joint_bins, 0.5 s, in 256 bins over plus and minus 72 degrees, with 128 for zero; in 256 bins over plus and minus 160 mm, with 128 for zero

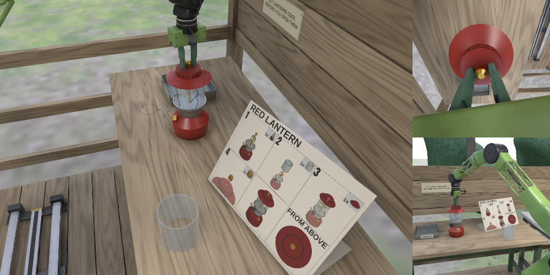R joints -5 44 77 0 59 110, 985 86 273, 0 0 -100, -97 26 0, 30. Torso joints 632. Camera 368 -642 800, 52 54 -66, 72 -69 0

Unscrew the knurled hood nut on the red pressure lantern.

128 128 128 128 128 207 74 128
